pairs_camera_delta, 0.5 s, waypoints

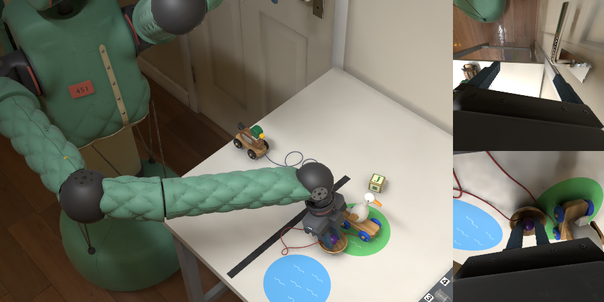R 260 216 1557, 30 71 64, 63 -65 42, 23. L 186 -455 1805, 7 66 75, 85 -43 30, 110. Camera 2150, -8 -66 -75

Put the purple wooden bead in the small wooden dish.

R: position x=+0 y=+0 z=+0 rotation rx=+0.0 ry=-0.1 rz=+0.1 grip=+15 | L: position x=+0 y=+0 z=+0 rotation rx=+0.0 ry=+0.1 rz=-0.1
